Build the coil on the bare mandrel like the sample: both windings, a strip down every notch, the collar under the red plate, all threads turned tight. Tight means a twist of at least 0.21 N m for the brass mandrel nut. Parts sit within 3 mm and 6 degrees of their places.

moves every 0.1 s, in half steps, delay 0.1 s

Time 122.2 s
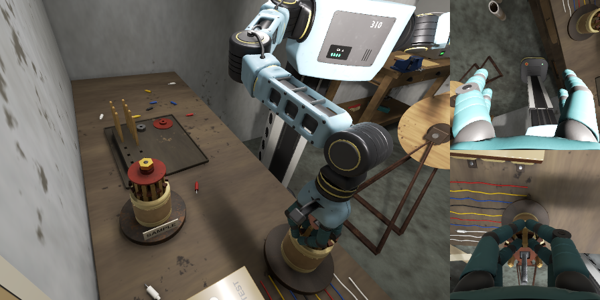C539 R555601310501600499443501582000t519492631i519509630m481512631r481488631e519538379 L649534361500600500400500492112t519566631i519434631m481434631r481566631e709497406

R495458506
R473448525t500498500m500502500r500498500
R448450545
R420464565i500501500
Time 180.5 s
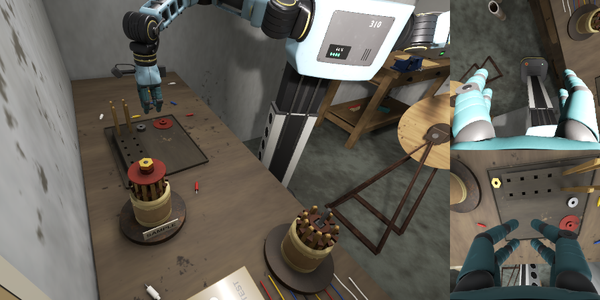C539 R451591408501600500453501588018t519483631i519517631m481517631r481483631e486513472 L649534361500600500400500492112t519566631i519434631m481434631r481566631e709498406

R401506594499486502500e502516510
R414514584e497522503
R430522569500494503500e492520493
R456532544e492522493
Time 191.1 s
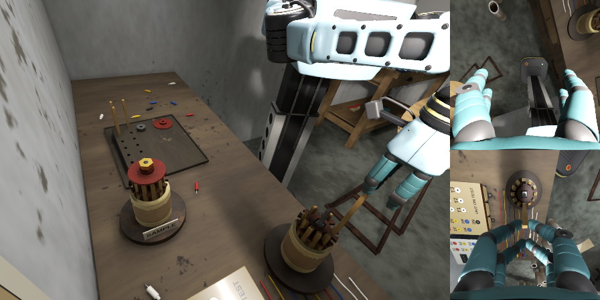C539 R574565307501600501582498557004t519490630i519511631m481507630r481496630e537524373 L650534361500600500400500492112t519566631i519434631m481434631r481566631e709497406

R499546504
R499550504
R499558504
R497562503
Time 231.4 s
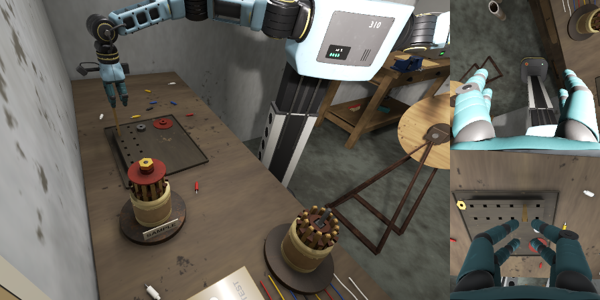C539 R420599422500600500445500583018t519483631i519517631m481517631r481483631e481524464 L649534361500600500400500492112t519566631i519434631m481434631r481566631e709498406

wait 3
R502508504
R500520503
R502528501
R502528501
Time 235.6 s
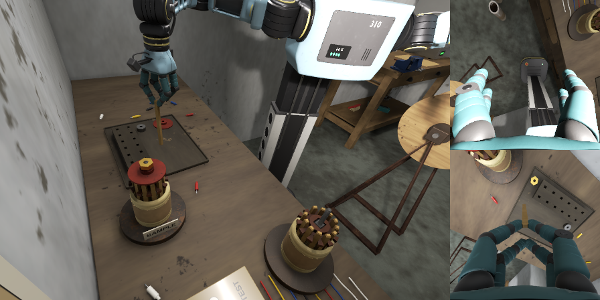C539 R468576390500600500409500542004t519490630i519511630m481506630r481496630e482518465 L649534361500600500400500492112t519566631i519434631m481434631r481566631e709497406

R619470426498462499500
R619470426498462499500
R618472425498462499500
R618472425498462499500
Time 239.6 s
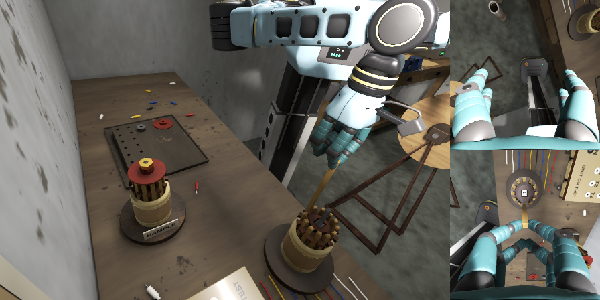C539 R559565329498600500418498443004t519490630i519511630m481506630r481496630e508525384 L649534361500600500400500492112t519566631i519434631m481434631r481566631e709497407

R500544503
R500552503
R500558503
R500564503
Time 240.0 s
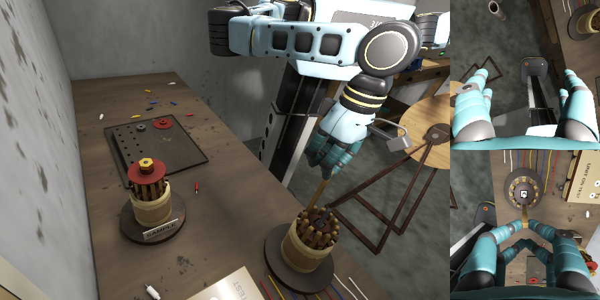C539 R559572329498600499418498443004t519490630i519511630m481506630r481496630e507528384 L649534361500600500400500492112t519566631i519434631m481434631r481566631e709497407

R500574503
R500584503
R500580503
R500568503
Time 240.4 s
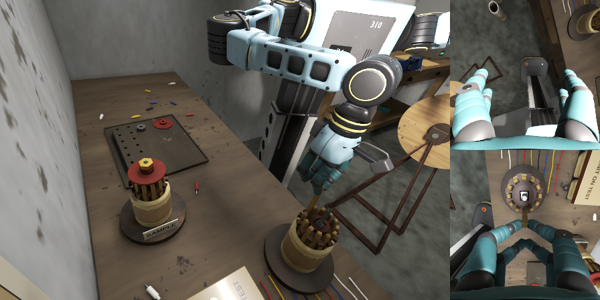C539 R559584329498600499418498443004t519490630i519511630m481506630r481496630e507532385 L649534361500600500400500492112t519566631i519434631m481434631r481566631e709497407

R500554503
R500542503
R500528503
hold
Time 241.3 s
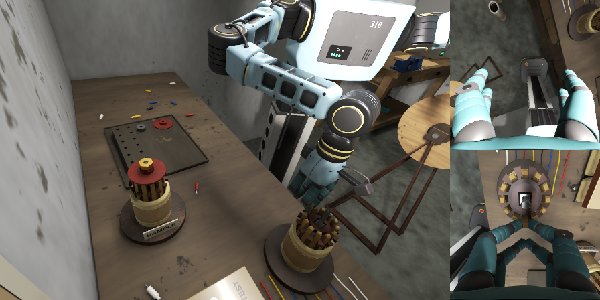C539 R559596329498600499418498443004t519490630i519511630m481506630r481496630e507537385 L649534361500600500400500492112t519566631i519434631m481434631r481566631e709497407

Rt500499500i500501500m500501500r500499500
R499494504t500497500i500503500m500503500r500497500
R496480507t500495500i500505500m500505500r500495500
R490466512t500482500i500517500m500518500r500480500
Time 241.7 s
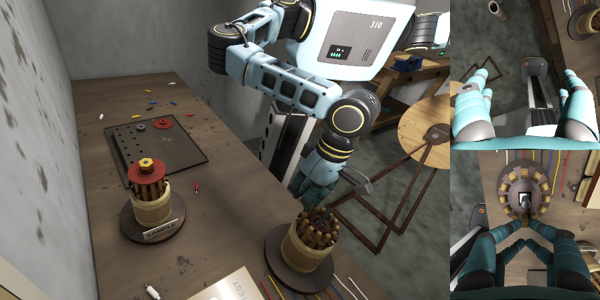C539 R559596329498600499418498443009t519487630i519513631m481509630r481493631e507537385 L649534361500600500400500492112t519566631i519434631m481434631r481566631e709497407

R468470534500502500500t500482500i500518500m500521500r500477500
R443484557500504500500t500487500i500513500m500517500r500481500
R422502575500518500500
R411514585501530498500
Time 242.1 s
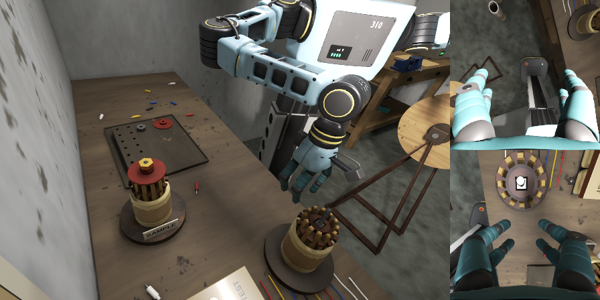C539 R553592334498600498417498445044t519470631i519529631m481528631r481472631e502535389 L650535361500600500400500492112t519566631i519434631m481434631r481566631e709497407

R404520589501540498500i500501500
R401524594503542500500
R399526595503542500500
R399526598503540500500
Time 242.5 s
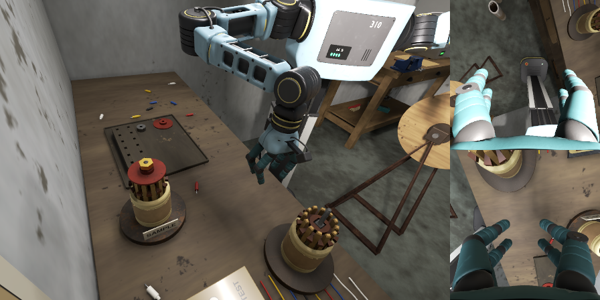C539 R538595348499600499407498463045t519469631i519530631m481530631r481469631e489534404 L649534361500600500400500492112t519566631i519434631m481434631r481566631e709497406

R398528600501536498500
R398528600501534498500
R399528598501534498500
R399528598503534500500
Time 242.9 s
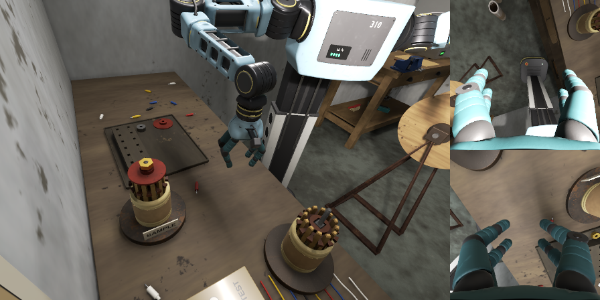C539 R521600364500600499401500483045t519469631i519531631m481530631r481469631e480529424 L649534361500600500400500492112t519566631i519434631m481434631r481566631e709497406

R401526597503534500500
R401526597503532500500e500456611
R401526597500532500500e509462606
R401528597500532500500
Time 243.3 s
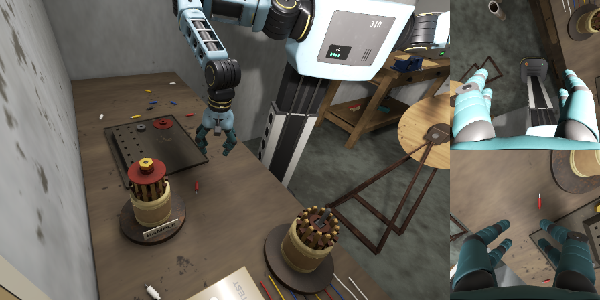C539 R504605379500600500400500502045t519469631i519531631m481530631r481469631e477521443 L649534361500600500400500492112t519566631i519434631m481434631r481566631e709497406

R399528598500534500500
R399526598502534501500
R399526598502534501500
R401526597502534501500
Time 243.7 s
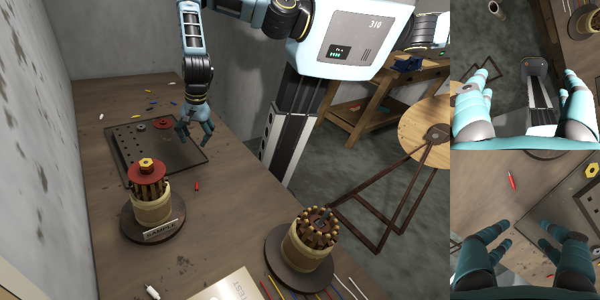C539 R487610395501600500402501521045t519469631i519531631m481530631r481469631e480515458 L649534361500600500400500492112t519566631i519434631m481434631r481566631e709497406

R401526597502532501500e522482551
R399526595500532503500e520492547
R398526597499532502500
R399528598500534500500
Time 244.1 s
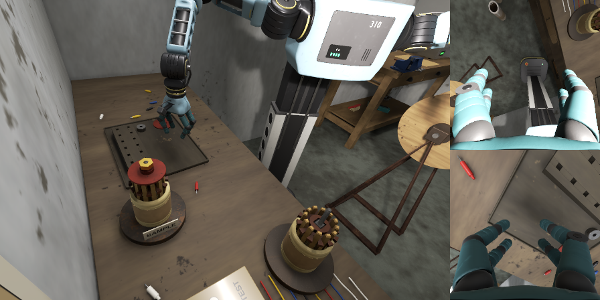C539 R471614410501600500408501539045t519469631i519531631m481530631r481469631e484511467 L649534361500600500400500492112t519566631i519434631m481434631r481566631e709497406

R399528598502536501500
R401528597502536501500
R401528597500540503500e504524517
R402528595500542503500e501534514
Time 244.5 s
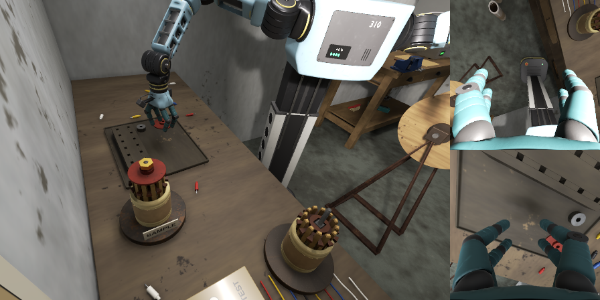C539 R454619426501600500417501556045t519469631i519531631m481530631r481469631e486512471 L649534361500600500400500492112t519566631i519434631m481434631r481566631e709497406

R408528592500538503500
R413530586502532501500
R425536575502522501500
R439542561
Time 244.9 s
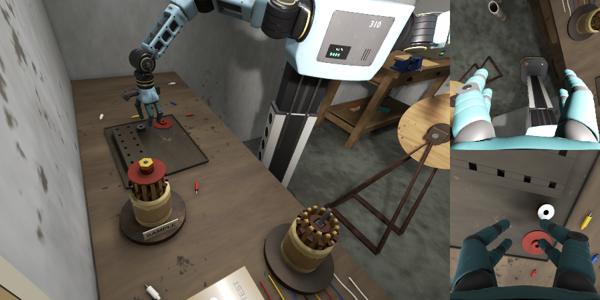C539 R438625440501600500431501572045t519469631i519531631m481530631r481469631e486518473 L649534361500600500400500492112t519566631i519434631m481434631r481566631e709497406

R460544540
R480540520
R493528508
hold
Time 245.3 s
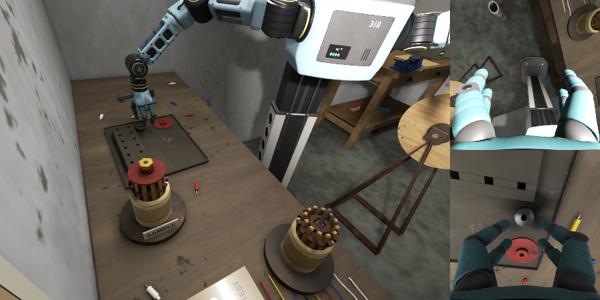C539 R432632446501600500433501575045t519469631i519531631m481530631r481469631e484526471 L649534361500600500400500492112t519566631i519434631m481434631r481566631e709497406

R502504501
hold
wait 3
R503498500
hold
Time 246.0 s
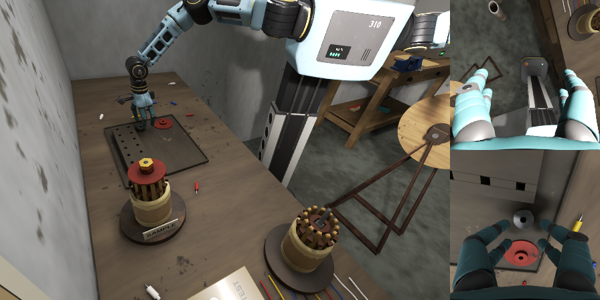C539 R432633446500600500433500574045t519469631i519531631m481530631r481469631e484527470 L649534361500600500400500492112t519566631i519434631m481434631r481566631e709497406

hold
hold
R503498503
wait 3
R503508500
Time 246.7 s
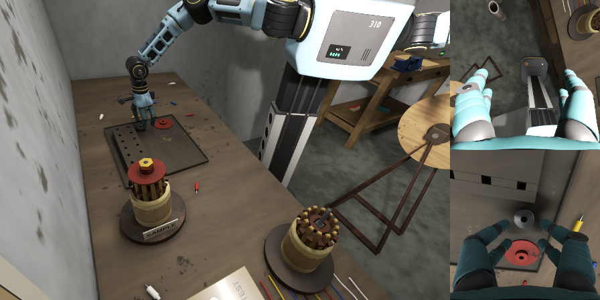C539 R432633446500600500433500574045t519469631i519531631m481530631r481469631e484527470 L649534361500600500400500492112t519566631i519434631m481434631r481566631e709497406

R501518498499498502500
R501526498
R502526501
hold
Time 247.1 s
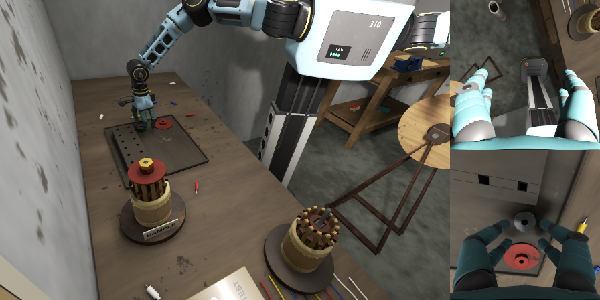C539 R432636446500600500433500574045t519469631i519531631m481530631r481469631e483528469 L649534361500600500400500492112t519566631i519434631m481434631r481566631e709497406

R502508501
hold
hold
hold
Rt500511500i500488500m500489500r500512500
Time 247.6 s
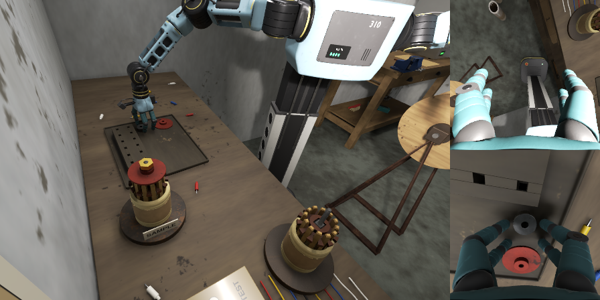C539 R432638446500600500433500574045t519469631i519531631m481530631r481469631e483530468 L649534361500600500400500492112t519566631i519434631m481434631r481566631e709497406

R502498501
Ri500492500m500492500r500508500
Rt500502499i500495498m500496499r500504498
Rt500505498i500488496m500492497r500508497
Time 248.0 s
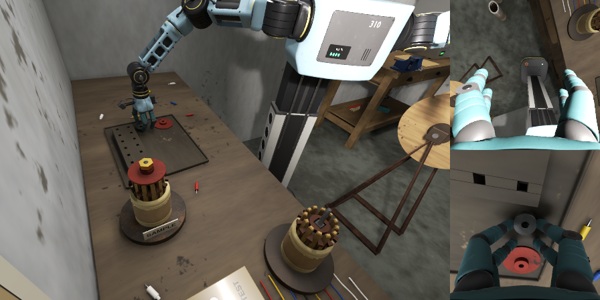C539 R432638446500600500433500574030t519477631i519524632m481521631r481479631e483530468 L649534361500600500400500492112t519566631i519434631m481434631r481566631e709497406

Rt500509497i500483494m500487495r500513495
R502486501i500485495m500489496
R503466503t500512497i500483495m500491498r500509498
R516446490e507460522
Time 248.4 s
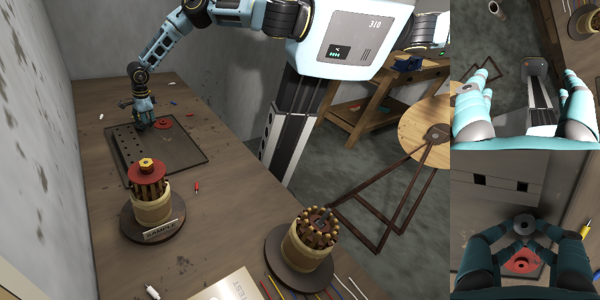C539 R432637446500600500433500574028t519477630i519522631m481510626r481491627e483530468 L649534361500600500400500492112t519566631i519434631m481434631r481566631e709497406

R537436469m500498500r500502500
R563434446i500482494
R583440429
R596448416498498499500e509440502
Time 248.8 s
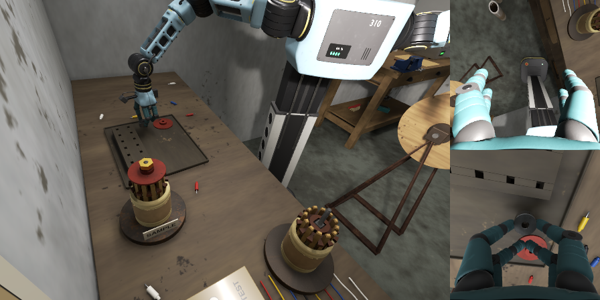C539 R438627440499600500433500574028t519478630i519523631m481507627r481493627e484521472 L649534361500600500400500492112t519566631i519434631m481434631r481566631e709497406

R601454410e505452494
R604456407498496499500e504460490
R605458409e500468484
R605458409498496499500e497476482
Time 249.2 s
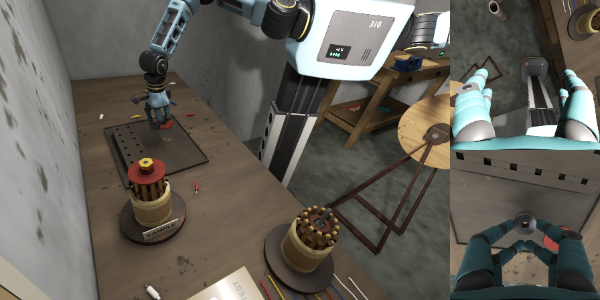C539 R454620426499600500432499573028t519478630i519523631m481507627r481493627e486512471 L649534361500600500400500492112t519566631i519434631m481434631r481566631e709497406

R605460409e494486479
R605460409498496499500e489496472
R605460409e486504467
R605460409e483510464
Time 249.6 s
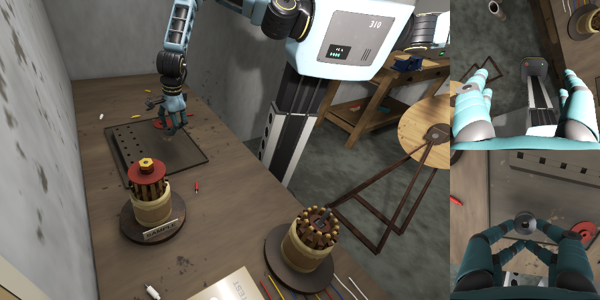C539 R471613410499600500430500572028t519478630i519523631m481507627r481493627e485508468 L649534361500600500400500492112t519566631i519434631m481434631r481566631e709497406

R605460409498498499500e480520456
R605460409498498499500e478528446
R604460410498496499500e476534439
R604460410
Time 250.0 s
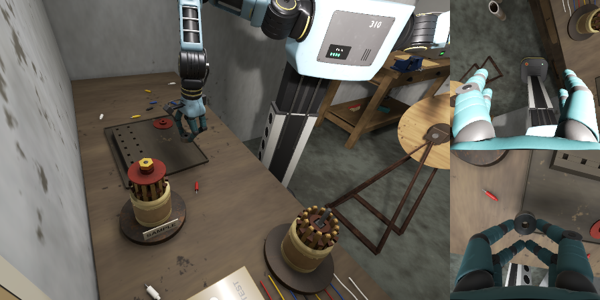C539 R488607395500600500429500571028t519478630i519523631m481507627r481493627e482511461 L649534361500600500400500492112t519566631i519434631m481434631r481566631e709497406

R602460409
R604460407500498500500
R605460409500496500500
R605458409
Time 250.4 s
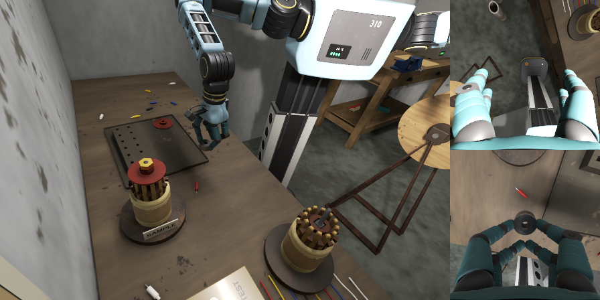C539 R504601380500600500428500570028t519478630i519523631m481507627r481493627e478517448 L649534361500600500400500492112t519566631i519434631m481434631r481566631e709497406

R605460409
R604460410498498499500
R605460411498496499500
R605458411
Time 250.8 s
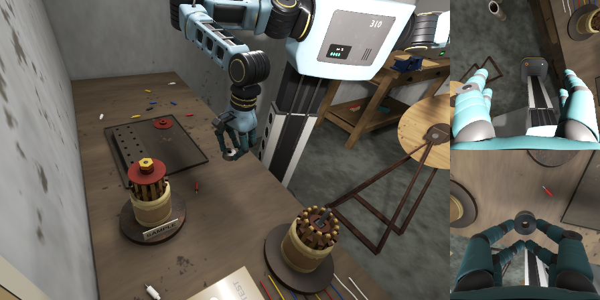C539 R521595365500600500427500569028t519478630i519523631m481507627r481493627e478526429 L649534361500600500400500492112t519566631i519434631m481434631r481566631e709497406

R605458411
R605458409497498500500
R605460409497496500500
R605460409
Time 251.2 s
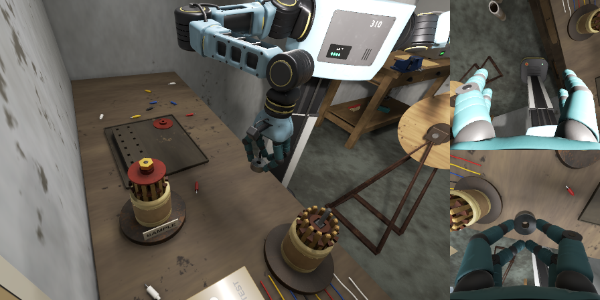C539 R538588349500600500426500567028t519478630i519523631m481507627r481493627e486533409 L649534361500600500400500492112t519566631i519434631m481434631r481566631e709497406

R604462410498496499500e591504391
R604462410
R604464410497496500500
R599470416
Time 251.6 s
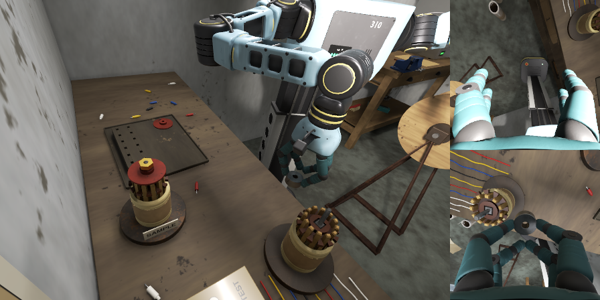C539 R555582334500600501425500566028t519478630i519523631m481507627r481493627e500535391 L649535361500600500400500492112t519566631i519434631m481434631r481566631e709497406

R587484427
R563502446
R535520469
R513526488
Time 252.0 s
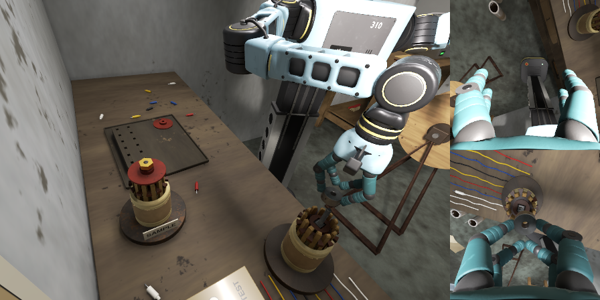C539 R569580322500600501424499565028t519478630i519523631m481507627r481493627e516533380 L650535361500600500400500492112t519566631i519434631m481434631r481566631e709497407

hold
hold
hold
hold
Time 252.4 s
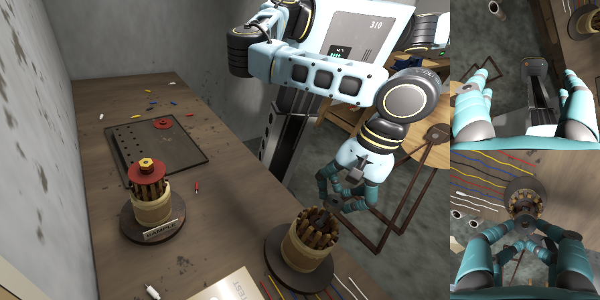C539 R570583321500600500424500565028t519478630i519523631m481507627r481493627e518535379 L649534361500600500400500492112t519566631i519434631m481434631r481566631e709497407

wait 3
R497498503
hold
hold
R499498504
hold
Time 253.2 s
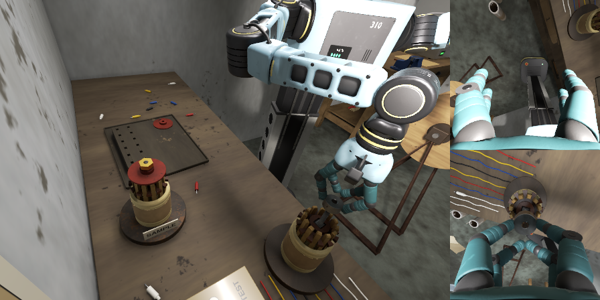C539 R569584321500600499424500565028t519478630i519523631m481507627r481493627e518535379 L649534361500600500400500492112t519566631i519434631m481434631r481566631e709497407

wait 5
R502504501
R502508501
R502512501
R500512503498500499500
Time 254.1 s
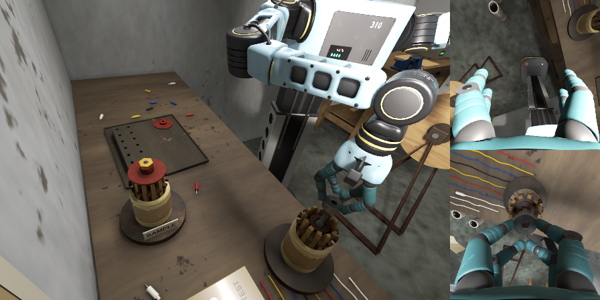C539 R569585321500600499424500565028t519478630i519523631m481507627r481493627e518535379 L649534361500600500400500492112t519566631i519434631m481434631r481566631e709497407

R500512503
R500516503
R500526503
R499540502
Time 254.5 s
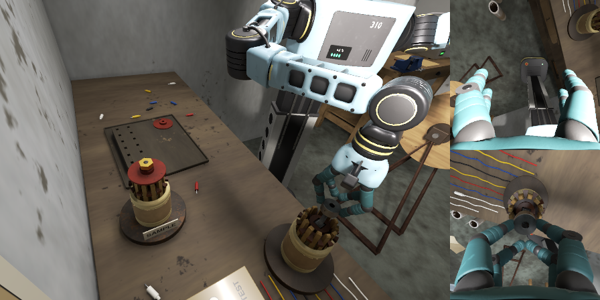C539 R570587321501600499424501565028t519478630i519523631m481507627r481493627e518536379 L649534361500600500400500492112t519566631i519434631m481434631r481566631e709497407

R499548502
R499548502
R500534503
R500520503
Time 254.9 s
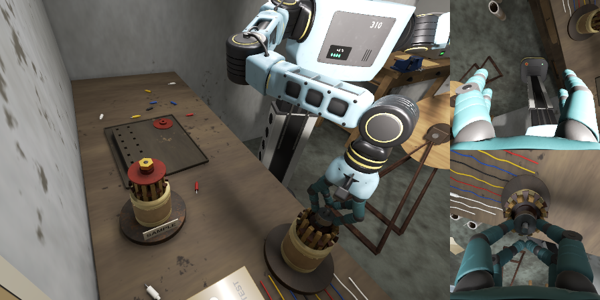C539 R569595321501600499424501565028t519478630i519523631m481507627r481493627e518539380 L649534361500600500400500492112t519566631i519434631m481434631r481566631e709497407

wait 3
R500498503
hold
hold
Rt500505499i500490498
Rt500501500i500501500
Rt500498500i500502500m500502500r500498500
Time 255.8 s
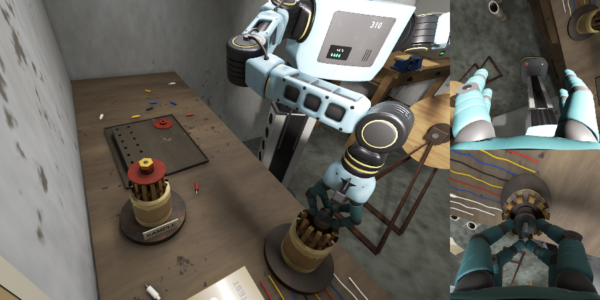C539 R570597321501600499424501565029t519478631i519523631m481507627r481493627e518540380 L649534361500600500400500492112t519566631i519434631m481434631r481566631e709497407

R500496503t500496500i500504500m500505501r500495501
R500484503t500495500i500504500r500495501
R500470503t500498500i500502500m500509502r500491502
R500452503m500511502r500488502
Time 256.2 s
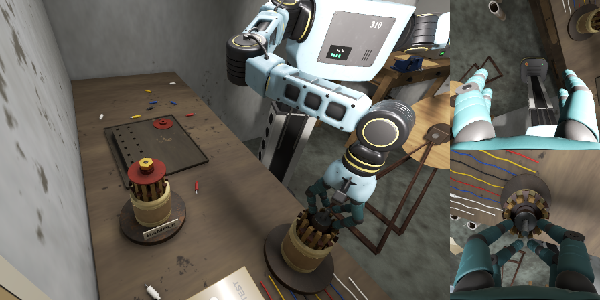C539 R570596321501600499424501565037t519474631i519527632m481512627r481489627e518540380 L649534361500600500400500492112t519566631i519434631m481434631r481566631e709497407

R500440503i500499500m500512503r500488503
R499440504m500509502r500491502
R500446503m500506502r500494502
R500464503
